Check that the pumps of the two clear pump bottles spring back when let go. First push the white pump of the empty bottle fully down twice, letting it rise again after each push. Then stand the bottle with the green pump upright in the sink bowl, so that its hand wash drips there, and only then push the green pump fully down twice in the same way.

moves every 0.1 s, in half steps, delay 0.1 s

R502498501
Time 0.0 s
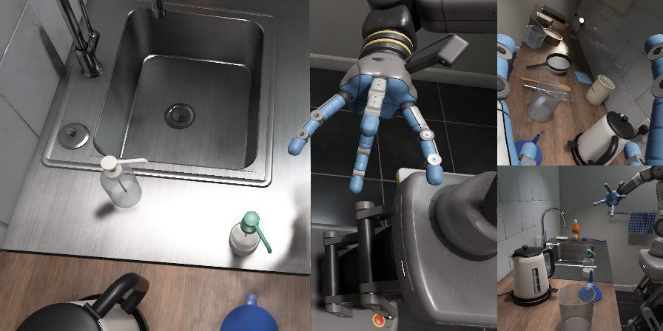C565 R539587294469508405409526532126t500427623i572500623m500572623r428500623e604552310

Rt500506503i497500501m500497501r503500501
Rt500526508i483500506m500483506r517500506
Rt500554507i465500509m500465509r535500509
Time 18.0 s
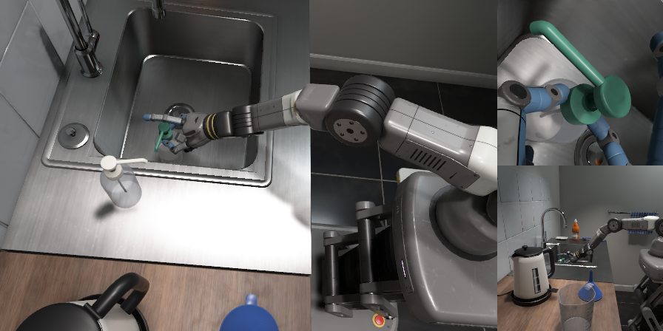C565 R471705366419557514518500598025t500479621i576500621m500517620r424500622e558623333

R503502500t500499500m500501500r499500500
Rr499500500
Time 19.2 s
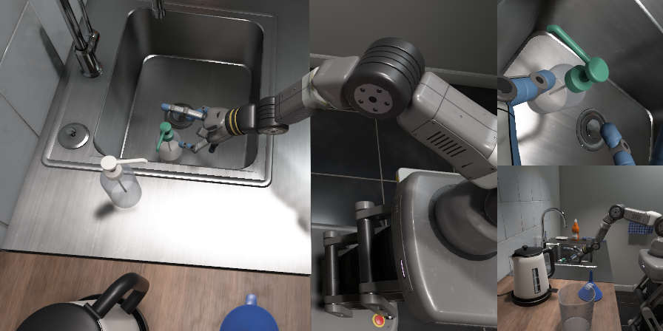C565 R484693363419557515520503598058t500464623i594500610m500536623r407500612e560604335

R528440497480514502500
R512454504482512503500r498500498
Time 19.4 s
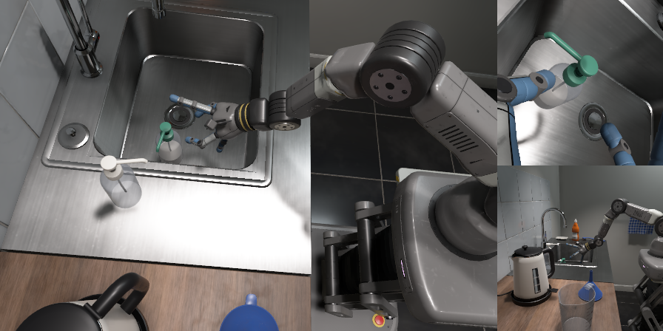C565 R489686362419557515525510596059t500464623i596500609m500536623r406500610e562596334

R503476505489508501500
R502492501r499500499
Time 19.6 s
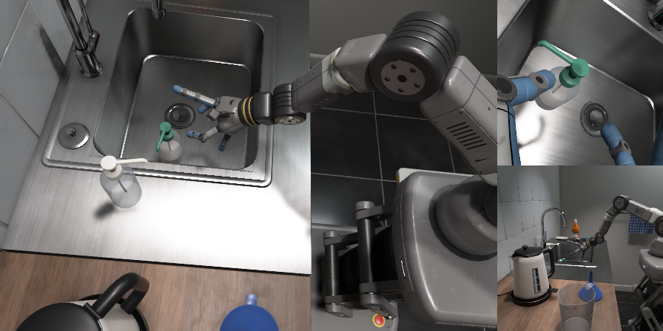C565 R489682363420558515529517594059t500464623i596500609m500536623r406500610e565591334

R500496500499500502500r497500497
Rr497500497
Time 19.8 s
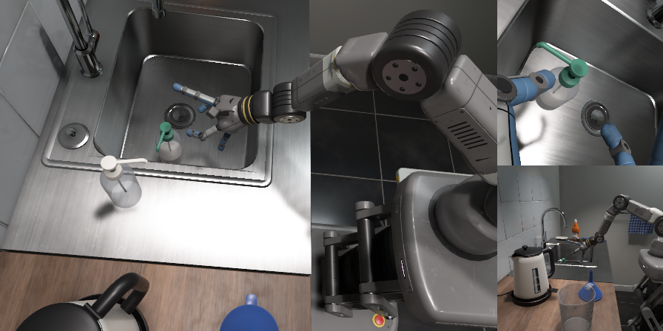C565 R489682362420558515529517594059t500464623i596500609m500536623r406500610e565591334

R503498500
hold
Rt500508502i490500508m500497502r506500505
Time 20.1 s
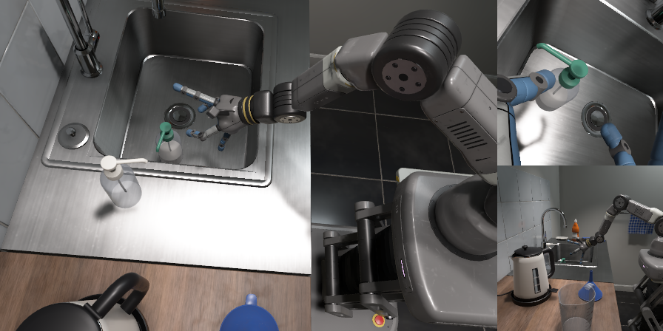C565 R489682362419557514529517594059t500464623i596500609m500536623r406500610e565591334

Rt500527502i466500520m500493506r532500518
Rt500544496i443500522m500487507r555500521
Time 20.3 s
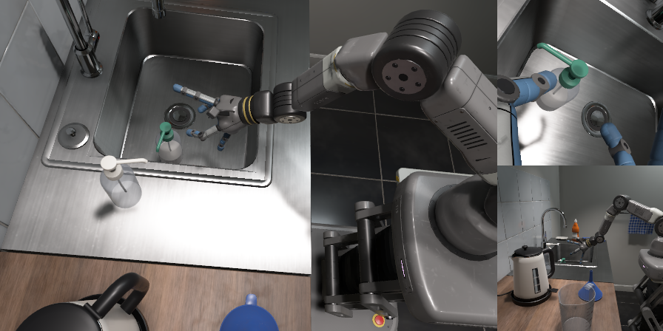C565 R489682362419557514529517594054t500468624i592500613m500536624r409500613e565591334

Rt500551485i435500515m500482504r560500516
Ri454500506m500488502r546500506
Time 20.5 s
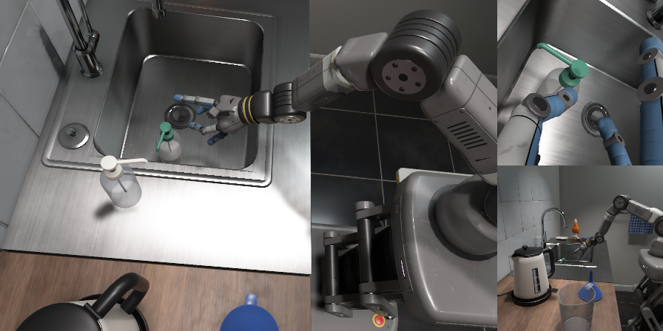C565 R489682362419557514529517594020t500496624i559500629m500530630r441500629e565591334

Rt500520487i474500500
Rt500505496i488500499m500497500
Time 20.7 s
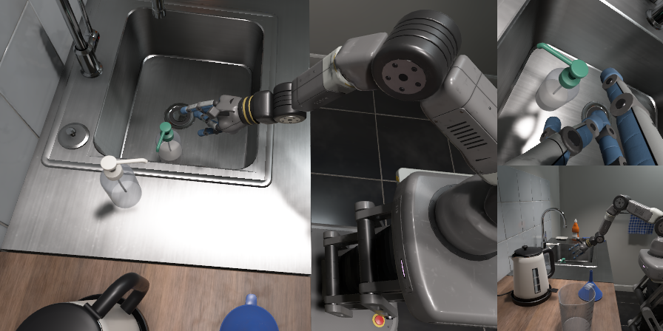C565 R489682362419557514529517594000t500519615i530500632m500523631r469500633e565591334

Rt500500499i489500496m500492497r510500496
Rt500493505i490500487m500489487r509500488
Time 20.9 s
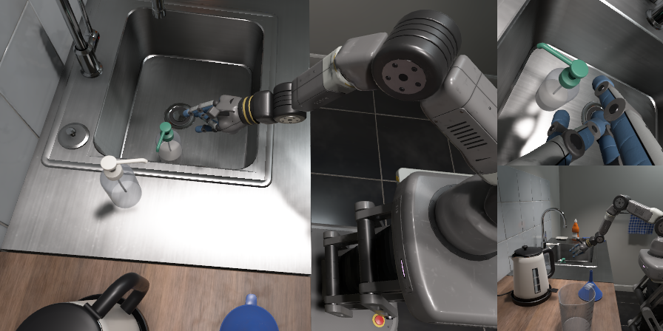C565 R489682362419557514529517594000t500519614i523500632m500524631r477500632e565591334

Rt500486508i494500472m500493472r505500471
Rt500485508i504500465m500496464r499500464
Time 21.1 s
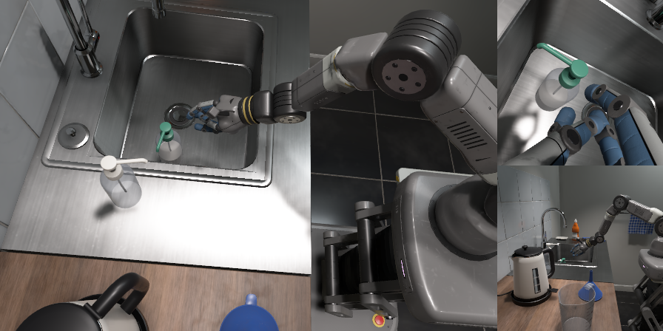C565 R489682362419557514529517594000t500517616i511500619m500522623r489500619e565591334

Rt500487506i508500473m500497468r493500472
Rt500493503
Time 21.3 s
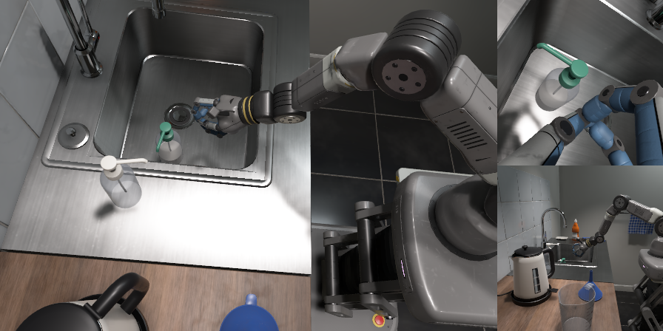C565 R489682362419557514529517594000t500507621i514500601m500517604r487500600e565591334

Rt500496501m500503494r495500496
Rt500496502i502500498m500502498r497500498
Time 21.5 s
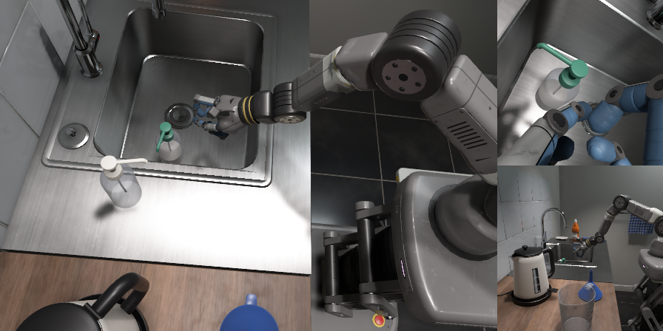C565 R489682362419557514529517594000t500504622i518500592m500518592r483500592e565591334

R499498502
R485504503
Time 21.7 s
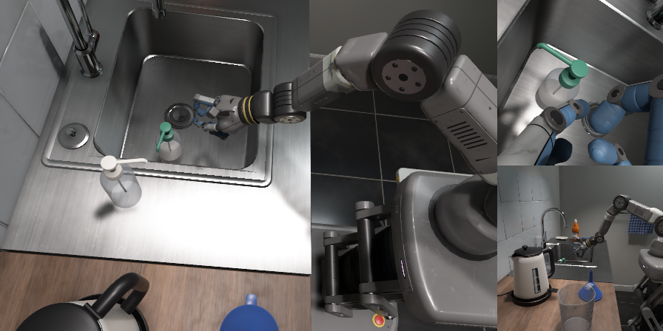C565 R489682363419557514529517594005t500501623i519500591m500519591r481500591e565591334

R469510506t500499500
R454516509
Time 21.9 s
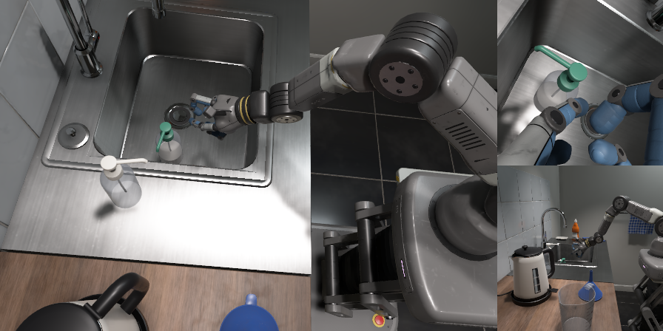C565 R487683363419557514529517594005t500500624i519500591m500519591r481500591e564592334

R444520511
R443522510
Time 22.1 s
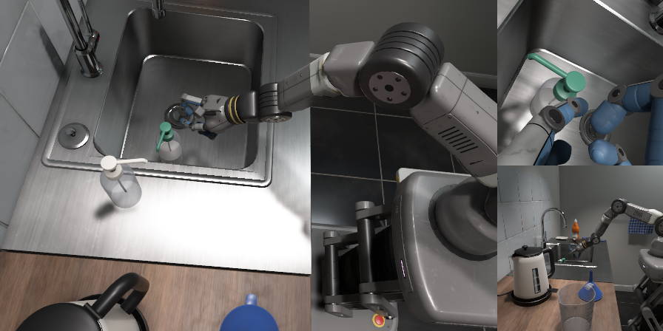C565 R481685364419557514529517594006t500500623i519500591m500519591r481500591e562596334

R448524510
R467528506
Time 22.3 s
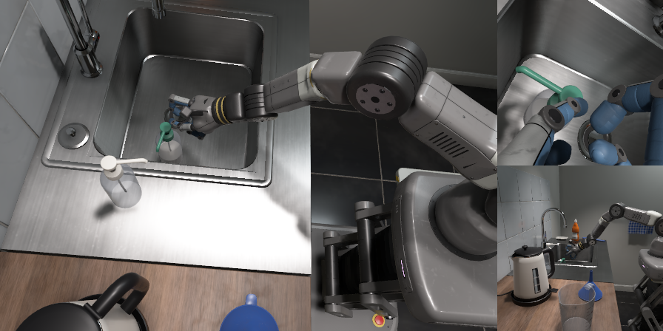C565 R473688366419558514529517594006t500500623i519500591m500519591r481500591e559605333

R487532503
R497532500
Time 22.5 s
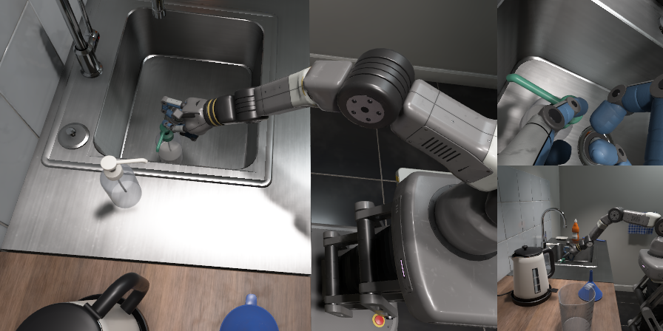C565 R471692366420558514529517594006t500500623i519500591m500519591r481500591e558610333

R502530501
R503532500
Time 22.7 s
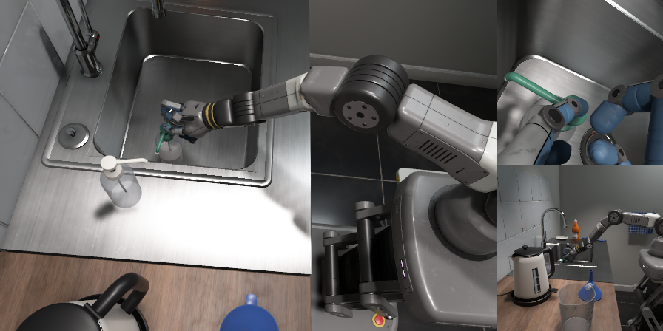C565 R471694366419557514529517594005t500500623i519500591m500519591r481500591e558613333

R504536501
R504530501500502497500
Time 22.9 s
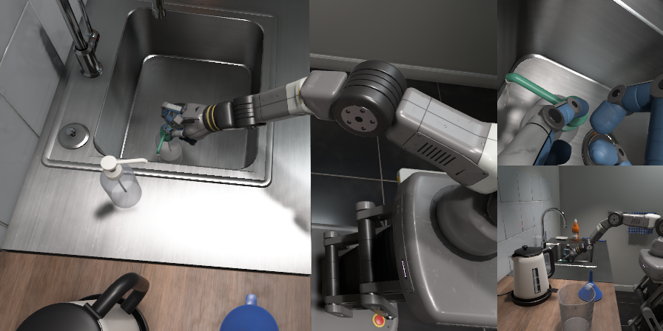C565 R471696366418556514529517594005t500501622i519500591m500519591r481500591e558615333

R506530502499502494500
hold
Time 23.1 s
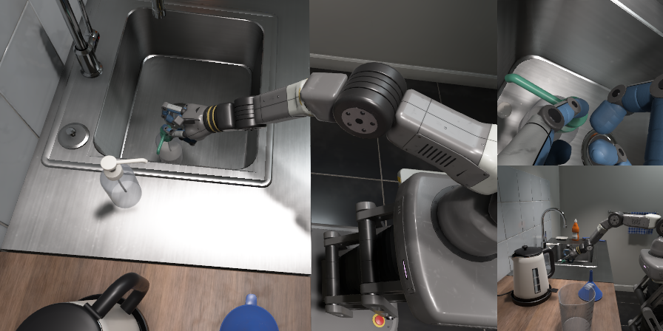C565 R471696366418555515529517594005t500501622i519500591m500519591r481500591e558616333

hold
Rt500498502
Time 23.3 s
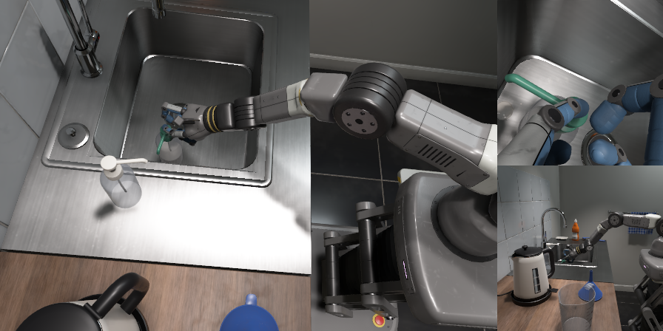C565 R471696366418555515529517594005t500501622i519500591m500519591r481500591e558616333

hold
R504526501
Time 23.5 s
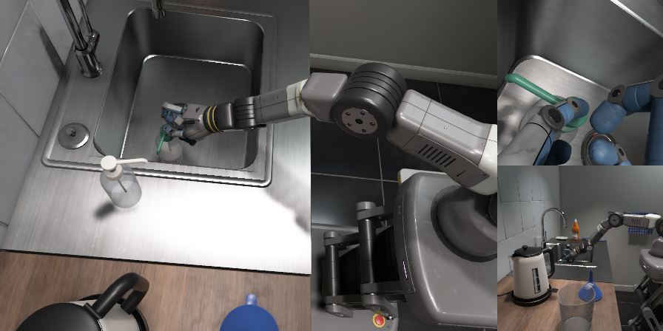C565 R471696366418555515529517594005t500501623i519500591m500519591r481500591e558616333

R504510501
R504492501
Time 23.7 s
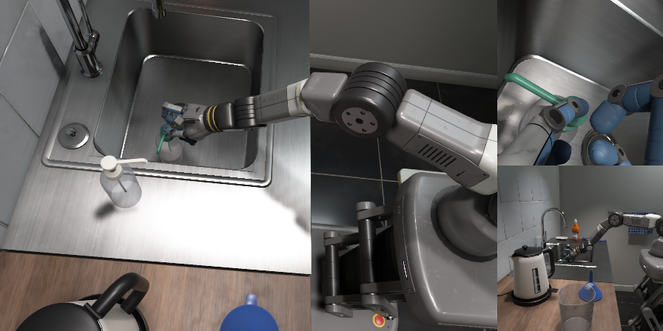C565 R471695366418555515529517594005t500501623i519500591m500519591r481500591e558615333

R503474500t500498501
R503466500
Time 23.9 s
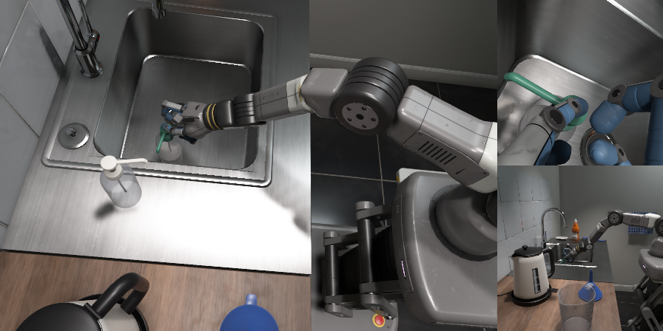C565 R471693366419557515529517594006t500500624i519500591m500519591r481500591e558613333

R503476500
Rt500500499
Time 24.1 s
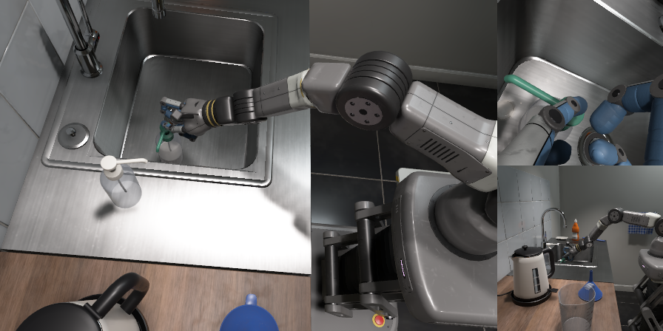C565 R471690366419557515530517594007t500499624i519500591m500519591r481500591e558609333

R503496500t500501499
R502500501
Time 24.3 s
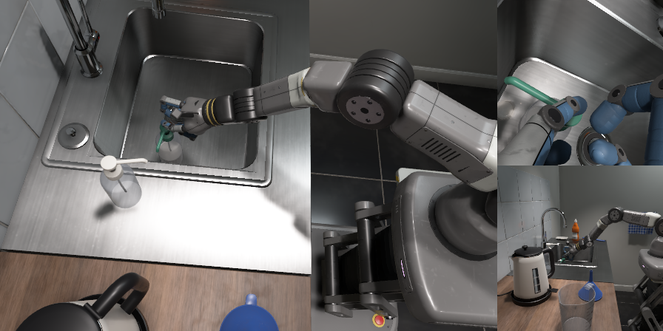C565 R471690366420557515530517594007t500499624i519500591m500519591r481500591e558608333

R503510500t500501500
R503522500
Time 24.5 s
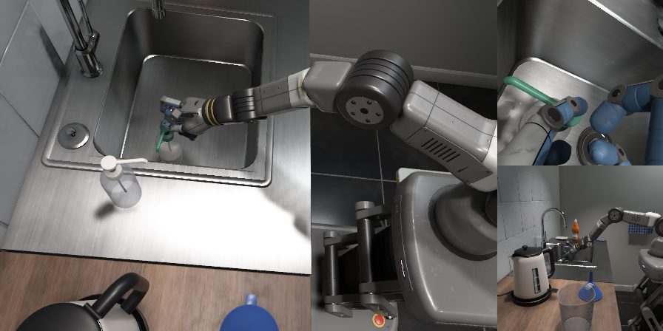C565 R471691366420558515530517594006t500500623i519500591m500519591r481500591e558609333

R503528500
R503532500
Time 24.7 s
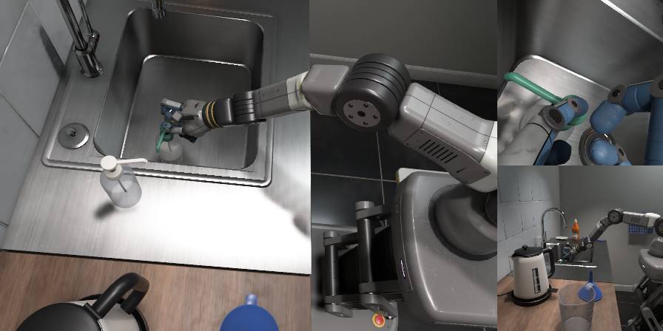C565 R471693366419557515529517594005t500500623i519500591m500519591r481500591e558611333

R503534500
R504534501
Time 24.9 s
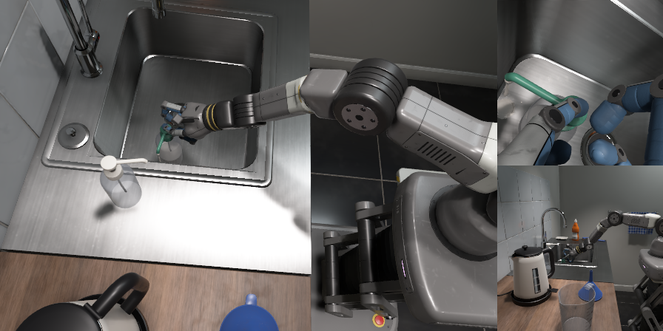C565 R471695366419556515529517594005t500501623i519500591m500519591r481500591e558613333

R504530501
Rt500498501
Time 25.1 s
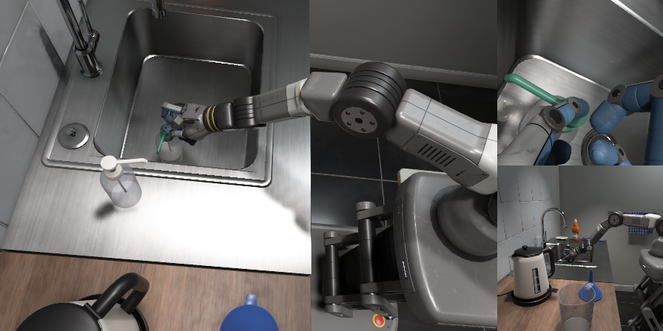C565 R471696366418555515529517594005t500501623i519500591m500519591r481500591e558615333

hold
R504526501
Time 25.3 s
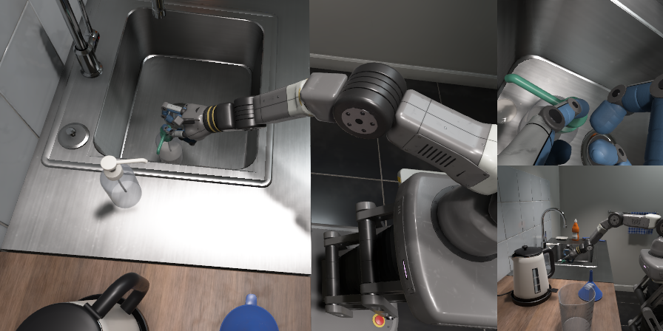C565 R471696366418555515529517594005t500501622i519500591m500519591r481500591e558616333

R504510501
R504492501
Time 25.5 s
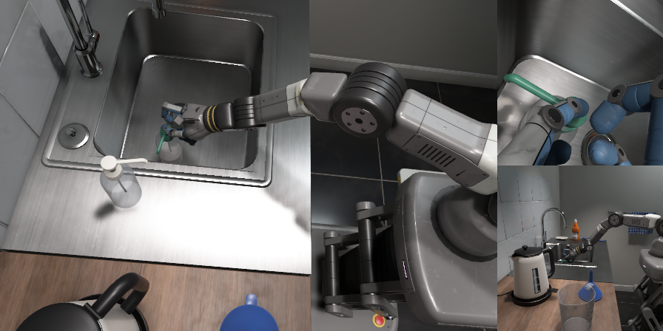C565 R471696366418555515529517594005t500500623i519500591m500519591r481500591e558615333

R504474501t500498501
R506460499
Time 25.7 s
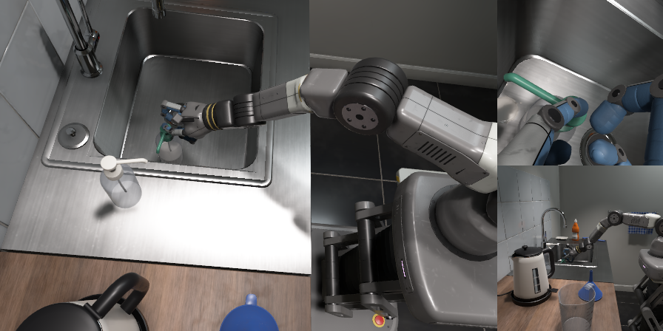C565 R471693366419557515529517594006t500500623i519500591m500519591r481500591e558613333

R514442499t500499501
R527424496t500501500
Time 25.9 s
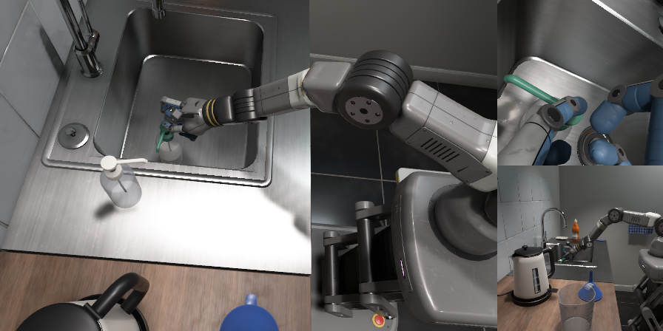C565 R471689366420557515530517594007t500499624i519500591m500519591r481500591e558609333

R545420492
R557422490
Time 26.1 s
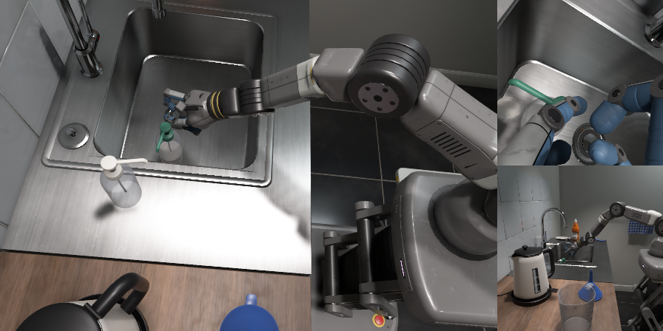C565 R475681365419557515530517594007t500499624i519500591m500519591r481500591e560600333

R566424489
R566428489
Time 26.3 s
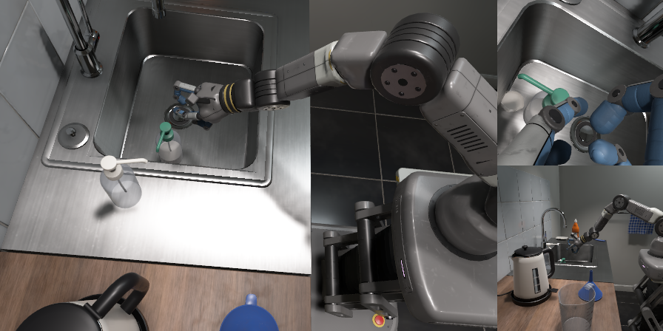C565 R481672364419557515530517594006t500500624i519500591m500519591r481500591e564590332

R554440490
R540456492
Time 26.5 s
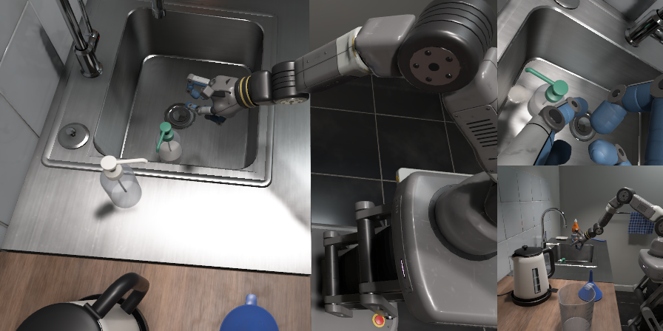C565 R488665363419557515530517594006t500500623i519500591m500519591r481500591e568581331

R522476495
R508492499
